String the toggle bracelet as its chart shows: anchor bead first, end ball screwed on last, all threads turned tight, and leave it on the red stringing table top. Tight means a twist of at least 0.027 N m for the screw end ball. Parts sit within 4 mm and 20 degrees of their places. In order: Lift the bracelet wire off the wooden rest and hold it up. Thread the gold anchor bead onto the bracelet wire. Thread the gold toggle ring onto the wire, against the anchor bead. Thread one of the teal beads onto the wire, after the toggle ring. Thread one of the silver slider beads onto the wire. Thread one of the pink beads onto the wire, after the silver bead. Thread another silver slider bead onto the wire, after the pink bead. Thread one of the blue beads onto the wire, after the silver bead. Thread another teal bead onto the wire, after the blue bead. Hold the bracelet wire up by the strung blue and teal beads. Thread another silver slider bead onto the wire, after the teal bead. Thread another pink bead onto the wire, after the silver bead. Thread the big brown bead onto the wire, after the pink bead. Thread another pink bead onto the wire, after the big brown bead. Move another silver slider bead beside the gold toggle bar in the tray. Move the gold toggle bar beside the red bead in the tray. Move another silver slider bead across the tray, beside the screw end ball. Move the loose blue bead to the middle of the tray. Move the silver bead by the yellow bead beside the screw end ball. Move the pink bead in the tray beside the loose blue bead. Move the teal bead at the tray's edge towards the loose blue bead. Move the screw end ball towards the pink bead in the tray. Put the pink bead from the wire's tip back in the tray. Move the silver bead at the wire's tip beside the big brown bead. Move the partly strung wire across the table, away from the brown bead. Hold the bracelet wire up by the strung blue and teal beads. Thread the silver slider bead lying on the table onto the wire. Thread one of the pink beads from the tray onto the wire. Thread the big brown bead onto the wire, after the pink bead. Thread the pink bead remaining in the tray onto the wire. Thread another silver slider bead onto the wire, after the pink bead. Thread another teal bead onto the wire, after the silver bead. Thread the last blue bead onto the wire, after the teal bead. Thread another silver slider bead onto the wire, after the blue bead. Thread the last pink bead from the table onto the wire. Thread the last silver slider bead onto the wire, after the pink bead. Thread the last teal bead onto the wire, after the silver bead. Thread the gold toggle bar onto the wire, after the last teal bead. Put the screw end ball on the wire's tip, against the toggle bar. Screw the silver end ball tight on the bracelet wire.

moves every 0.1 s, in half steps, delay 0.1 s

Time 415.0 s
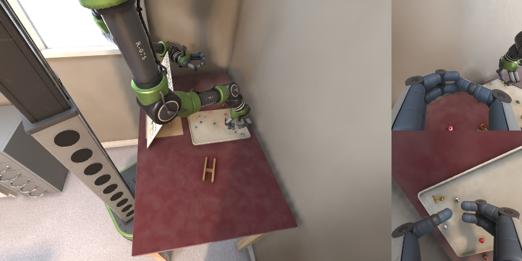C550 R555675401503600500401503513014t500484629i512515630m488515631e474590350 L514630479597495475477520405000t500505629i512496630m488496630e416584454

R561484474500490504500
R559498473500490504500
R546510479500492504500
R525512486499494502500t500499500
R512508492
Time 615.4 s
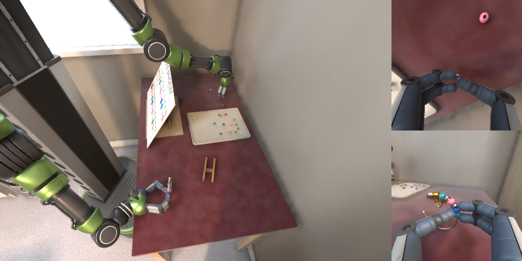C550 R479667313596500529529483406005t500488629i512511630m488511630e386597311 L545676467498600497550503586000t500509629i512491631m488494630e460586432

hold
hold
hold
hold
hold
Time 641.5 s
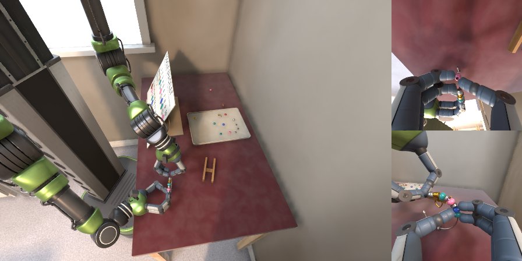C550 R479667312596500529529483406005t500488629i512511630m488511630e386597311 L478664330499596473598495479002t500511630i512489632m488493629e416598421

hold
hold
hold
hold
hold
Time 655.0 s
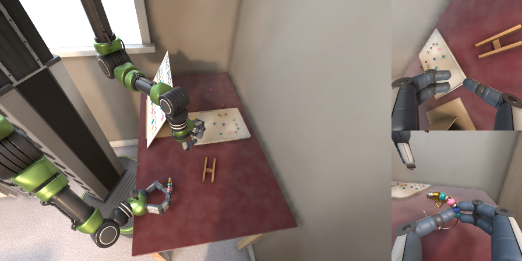C550 R479667312596500529529483406005t500488629i512511630m488511630e386597311 L506649367548580537461557428020t500519630i512482631m488482631e421598416

L505498516498486501500
hold
hold
hold
hold
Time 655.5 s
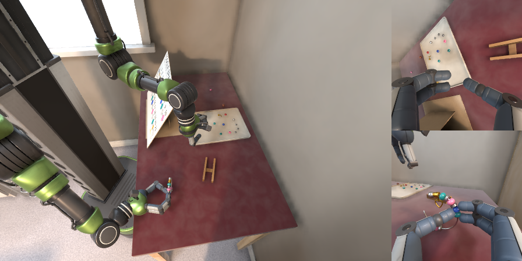C550 R479667312596500529529483406005t500488629i512511630m488511630e386597311 L508649372541581541471554421020t500519630i512482631m488482631e422598416

hold
L518498532493478503500
L536498564487454506500
L552500597481434508500
L560504613479428509500
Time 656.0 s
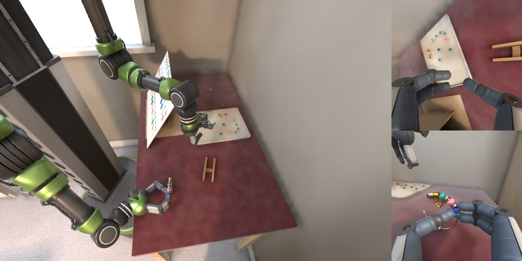C550 R479667312596500529529483406005t500488629i512511630m488511630e386597311 L510649375537583542477552418020t500519630i512482631m488482631e423597415

L564510625479426509500
L564514631478428508500
L564520634477432506500
L562526635477436503500
L560532636477440503500
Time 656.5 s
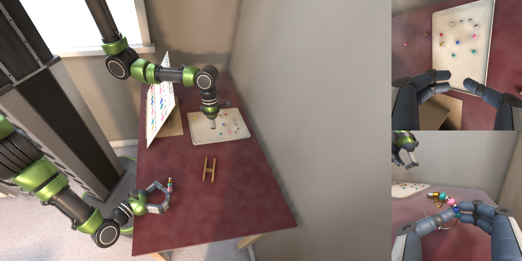C550 R479667312596500529529483406005t500488629i512511630m488511630e386597311 L522651398511591541516539409020t500519630i512482631m488482631e430597416

L559538635476442502500
L559542635476446502500
L555548633476450499500
L554554631475452497500
L550560629475454494500
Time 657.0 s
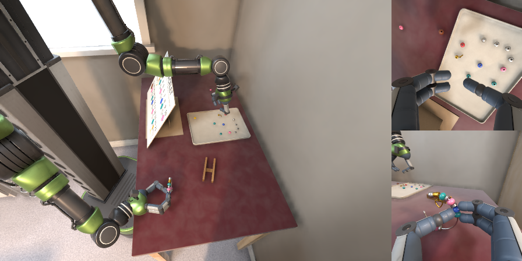C550 R479667313596500529529483406005t500488629i512511630m488511630e386597311 L533659423496596527549525416020t500519630i512482631m488482631e440595421

L549566625473454491500
L544570619471456490500
L534566596473462486500
L521554568477468485500
L510536538486478488500
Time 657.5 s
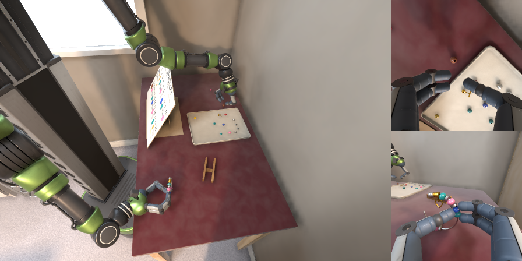C550 R479667313596500529529483406005t500488629i512511630m488511630e386597311 L543672445495600507572508431020t500519630i512482631m488482631e453590431

R497498500502500499500
hold
hold
hold
hold
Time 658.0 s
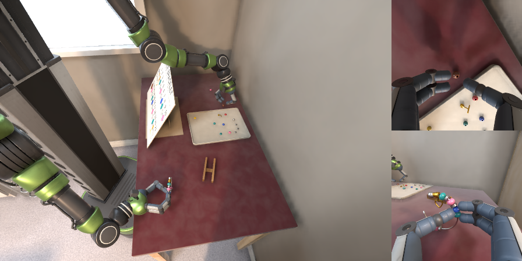C550 R479667313596499529528484406005t500488629i512511630m488511630e387597311 L544676450499600500579501438020t500519630i512482631m488482631e455588434

L497498500
hold
L497498497
hold
L497498497
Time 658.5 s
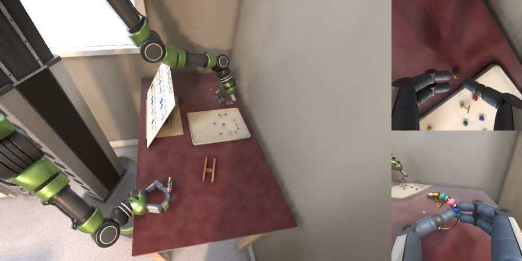C550 R479667313596499529528484406005t500488629i512511630m488511630e387597311 L544676450499600500579501438020t500519630i512482631m488482631e455588434

hold
hold
hold
hold
hold
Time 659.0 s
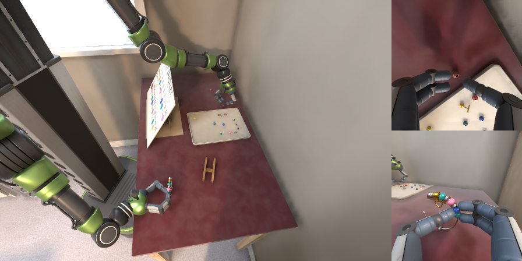C550 R479667313596499529528484406005t500488629i512511630m488511630e387597311 L544676450499600500579501438020t500519630i512482631m488482631e455589434

hold
hold
hold
hold
hold
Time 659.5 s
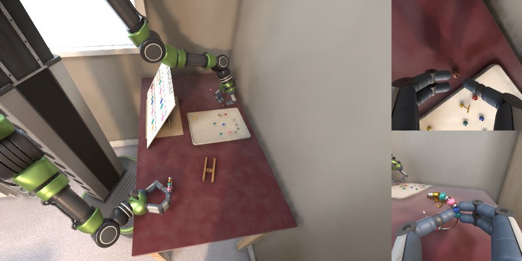C550 R479667313596499529528484406005t500488629i512511630m488511630e387597311 L544676450499600500579501438020t500519630i512482631m488482631e455589434

hold
hold
hold
hold
hold
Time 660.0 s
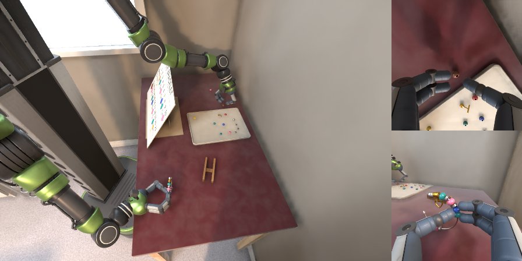C550 R479667313596499529528484406005t500488629i512511630m488511630e387597311 L544676450499600500579501438020t500519630i512482631m488482631e455589434

hold
hold
hold
hold
hold
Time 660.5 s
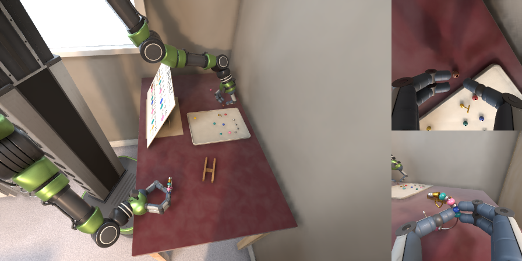C550 R479667313596499529528484406005t500488629i512511630m488511630e387597311 L544676450499600500579501438020t500519630i512482631m488482631e455589434

hold
hold
hold
hold
hold
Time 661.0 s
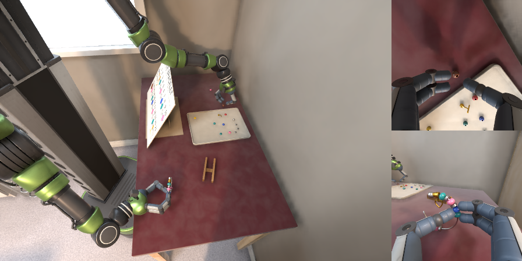C550 R479667313596499529528484406005t500488629i512511630m488511630e387597311 L544676450499600500579501438020t500519630i512482631m488482631e455589434

hold
hold
hold
hold
hold
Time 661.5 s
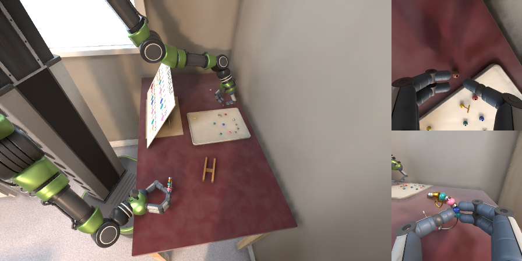C550 R479667313596499529528484406005t500488629i512511630m488511630e387597311 L544676450499600500579501438020t500519630i512482631m488482631e455589434

hold
hold
hold
hold
hold
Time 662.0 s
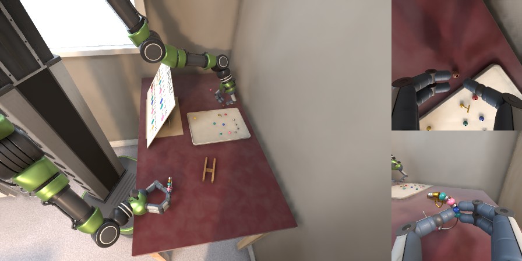C550 R479667313596499529528484406005t500488629i512511630m488511630e387597311 L544676450499600500579501438020t500519630i512482631m488482631e455589434

hold
hold
hold
hold
hold
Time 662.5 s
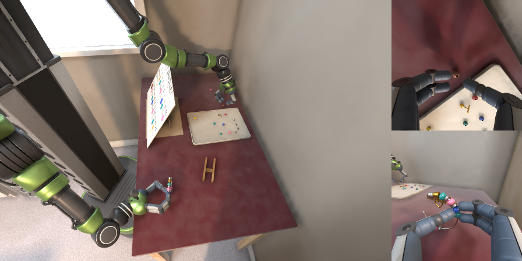C550 R479667313596499529528484406005t500488629i512511630m488511630e387597311 L544676450499600500579501438020t500519630i512482631m488482631e455589434

hold
hold
hold
hold
hold
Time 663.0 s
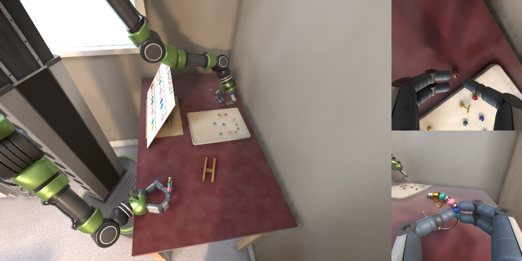C550 R479667313596499529529484406005t500488629i512511630m488511630e387597311 L544676450499600500579501438020t500519630i512482631m488482631e455589434

hold
hold
L494508502499496498500
L491518505499492498500
L490526503
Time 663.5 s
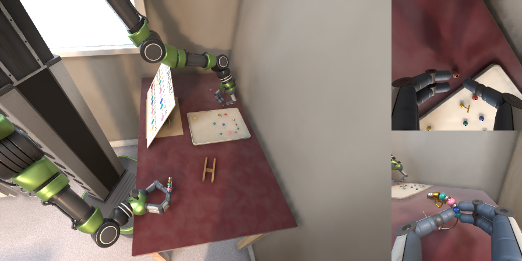C550 R479667313596499529529484406005t500488629i512511630m488511630e387597311 L544676450500600500579500439020t500519630i512482631m488482631e455589434

L493528503
L496524501
L497518500
L497512500
L497504500
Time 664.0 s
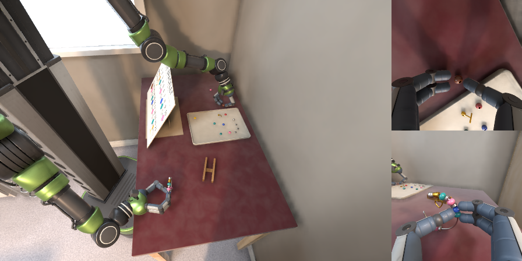C550 R479667313596499529529484406005t500488629i512511630m488511630e387597311 L543682450500600500581500441020t500519630i512482631m488482631e456588434

L496500501
L494496502
L493494503
L493492503
L493492503
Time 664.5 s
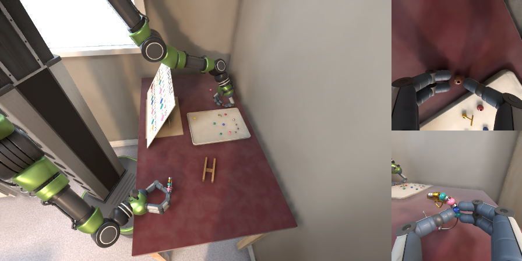C550 R479667313596499529529484406005t500488629i512511630m488511630e387597311 L543682451500600500581500441020t500519630i512482631m488482631e455588434

L493494503
L494494502
L497494503
L499494498
L502496496
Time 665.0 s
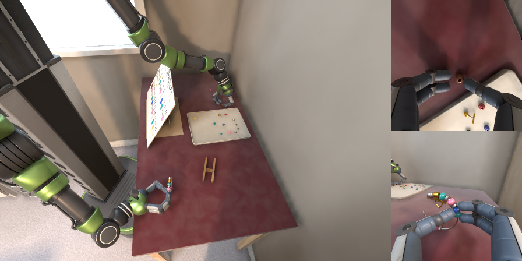C550 R479667313596499529528484406005t500488629i512511630m488511630e387597311 L542681451500600500581500441020t500519630i512482631m488482631e454589434

hold
hold
hold
hold
hold
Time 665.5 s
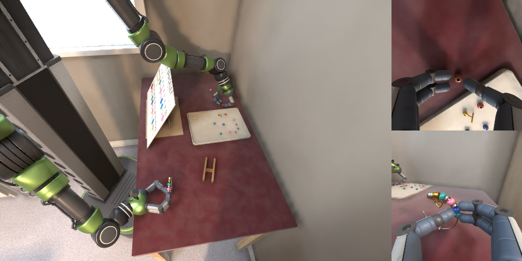C550 R479667313596499529528484406005t500488629i512511630m488511630e387597311 L542681451500600500581500441020t500519630i512482631m488482631e454589434

hold
L499502496
L499506493503500500500
L499508493504500502500
L499510496
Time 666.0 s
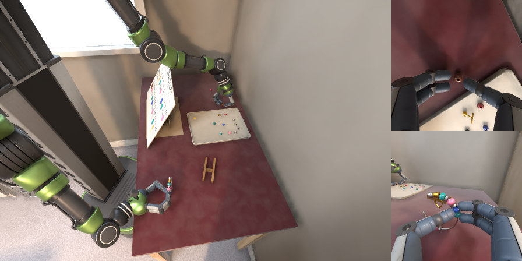C550 R479667313596499529528484406005t500488629i512511630m488511630e387597311 L542682450500600500581500441020t500519630i512482631m488482631e455588434

L499506498501500502500
L499504498
hold
Lt500496500i500504500m500505500
Li500505500
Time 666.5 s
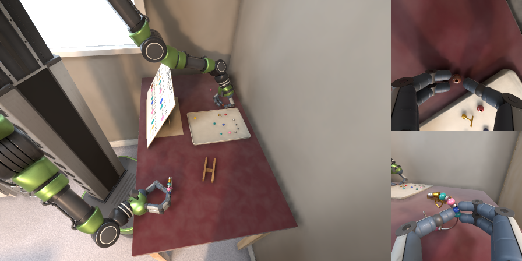C550 R479667313596499529528484406005t500488629i512511630m488511630e387597311 L543683450499600501581501441020t500519629i512482631m488482631e456588434

Lt500496500i500505500m500506499
Lt500496501i500505500m500506500
Lt500496501i500505500m500505500
Lt500501501i500500499m500505500
Lt500502500i500500499m500505500
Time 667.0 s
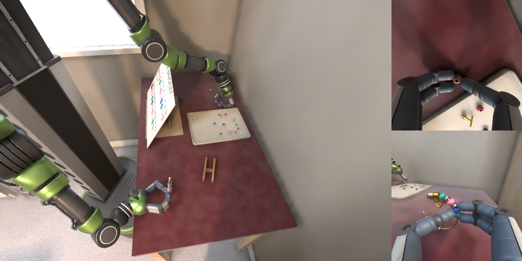C550 R479667313596499529528484406005t500488629i512511630m488511630e387597311 L543683450499600501581501441008t500514630i512488631m488490631e456588434

Lt500499499i500502499m500501499
Lt500496499i500504499m500501499
Lt500495499i500505499
hold
Li500504498
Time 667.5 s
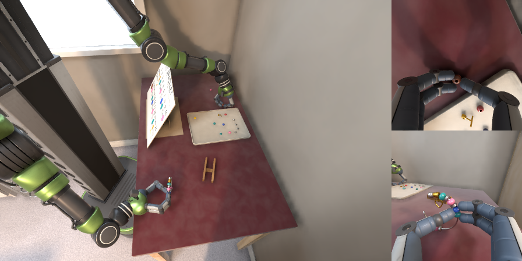C550 R479667313596499529528484406005t500488629i512511630m488511630e387597311 L543683450499600501581501441006t500513629i512488631m488493630e456588434

L497502500
hold
hold
L496498501
L496490501
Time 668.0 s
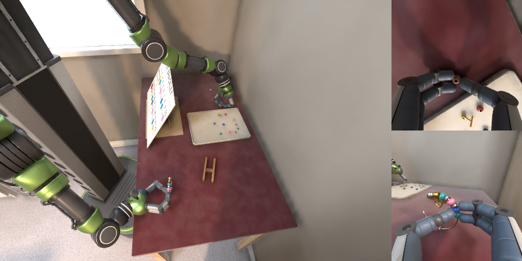C550 R479667313596499529528484406005t500488629i512511630m488511630e387597311 L543683450499600501581501441005t500512629i512487631m488493630e456588434

L496482501
L497472500
L497464500
L499460498
L499468498
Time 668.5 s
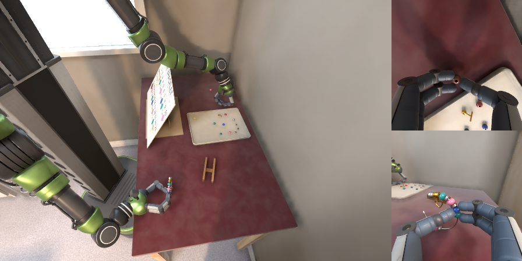C550 R479667313596499529529484406005t500488629i512511630m488511630e387597311 L542680450499600501581501441005t500513629i512487631m488493630e454589433

L500478500
L497490500
hold
hold
hold
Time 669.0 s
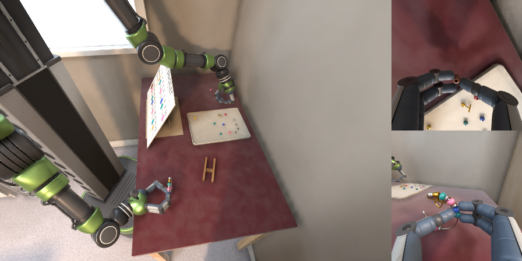C550 R479667313596499529528484406005t500488629i512511630m488511630e387597311 L542676450499600501581502441005t500513629i512487631m488493630e452590433

hold
hold
hold
hold
hold
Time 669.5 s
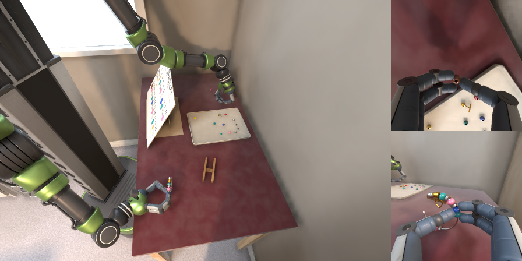C550 R479667313596499529528484406005t500488629i512511630m488511630e387597311 L542676450499600501581502441005t500513629i512487631m488493630e452590433

hold
hold
hold
hold
hold
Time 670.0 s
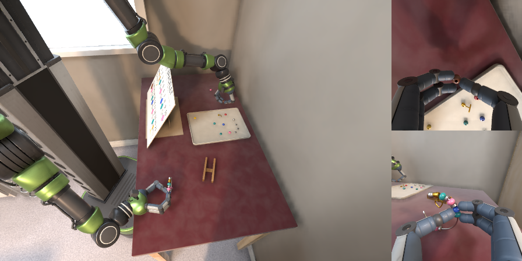C550 R479667313596499529529484406005t500488629i512511630m488511630e387597311 L542676450499600501581501441005t500513629i512487631m488493630e452590433

hold
hold
hold
hold
hold
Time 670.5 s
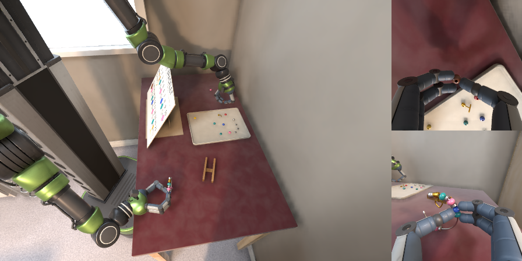C550 R479667313596499529528484406005t500488629i512511630m488511630e387597311 L542676450499600501581501441005t500513629i512487631m488493630e452590433

hold
hold
L500482490509510498500
L500464474516522497500
L499442444529536495500
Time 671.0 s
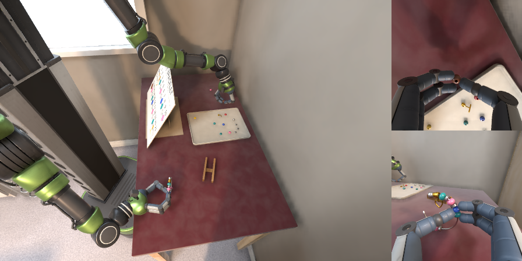C550 R479667313596499529528484406005t500488629i512511630m488511630e387597311 L542676450499600501581502441005t500513629i512487631m488493630e452590433

L496426416536546494500
L490422388539554492500
L484424374541556490500
L475432366538558490500
L470438363538558490500
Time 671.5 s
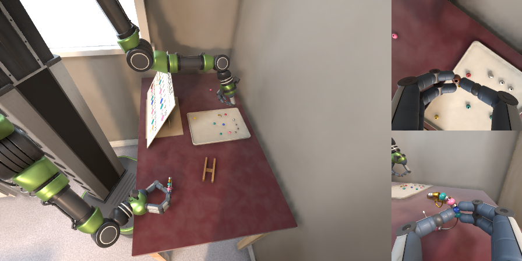C550 R479667313596499529528484406005t500488629i512511630m488511630e387597311 L542664435507597523561514422005t500513629i512487631m488493630e443594424

L461446362537558488500
L455452361537560488500
L448460362536562487500
L444464363536564487500
L438472365536566487500
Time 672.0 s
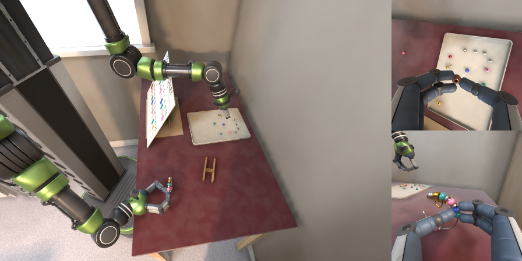C550 R479667313596499529528484406005t500488629i512511630m488511630e387597311 L537654412524589539532530410005t500513629i512487631m488493630e431597418

L436476369536566487500
L433482375536568487500
L431486379536570487500
L430490384534570488500
L431494391534570488500
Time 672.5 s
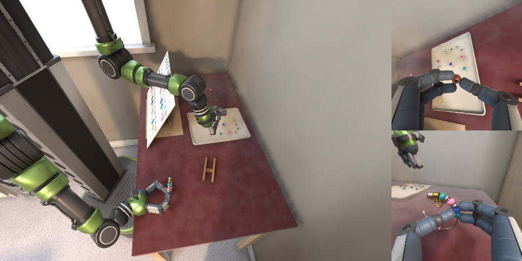C550 R479667313596499529528484405005t500488629i512511630m488511630e387597311 L525648384552574542493553415005t500513629i512487631m488493630e421598417

L431496399533570487500
L432500406533572487500
L433502413533572487500
L432506419531572488500
L437508425531572488500
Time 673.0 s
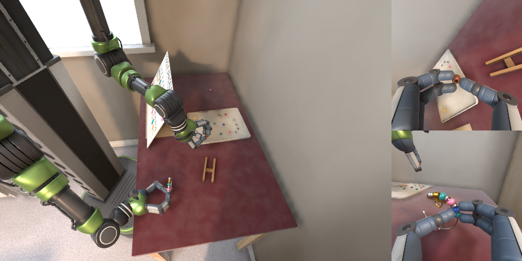C550 R479667313596499529528484405005t500488629i512511630m488511630e387597311 L513647364575560527464572440005t500513629i512488631m488493630e416598420

L438510429530572486500
L442512437530574486500
L442512441530574486500
L447512447530574486500
L448514452530572486500
